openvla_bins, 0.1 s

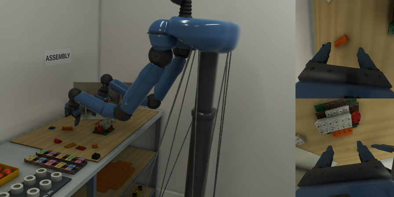R -321 92 1869, -30 92 24, -35 13 -93, 70. L -465 129 1802, -26 68 69, 74 60 -31, 77. Base. Camera 690, 6 -97 -25

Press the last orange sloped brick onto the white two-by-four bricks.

128 128 128 128 128 128 189 123 129 134 133 114 108 210 128 128 128
